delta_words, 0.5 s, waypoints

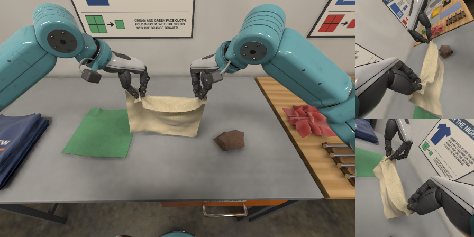R 64 291 357, -2 100 3, -53 -3 85, 0, tips 15 36 125, 21 48 125, 5 50 126. L -117 292 356, 2 100 2, -73 3 -68, 2, tips 16 -40 124, 21 -55 127, 4 -59 123. Base. Head 0 49. Camera 1398, 0 75 66, 100 0 0

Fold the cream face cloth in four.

R right 0 tipaway 0t505540479i497474485m500486491 L right 0 tipaway 0 close 1t504463478i497530484m500506497 B431508504
